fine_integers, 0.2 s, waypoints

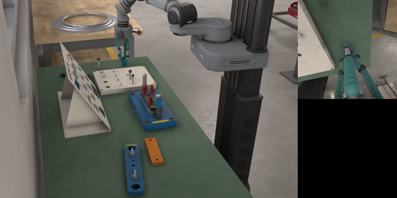R 417 -458 41, 0 0 -100, 57 -82 0, 26. Base. Camera 685 1518 879, -18 -86 -48, -98 20 1
41696,-45789,4111,-29974,-9393,-82,2583,0,0,0

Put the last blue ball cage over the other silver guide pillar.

41693,-45797,4018,-29951,-9234,-31,2045,-8,42,-9
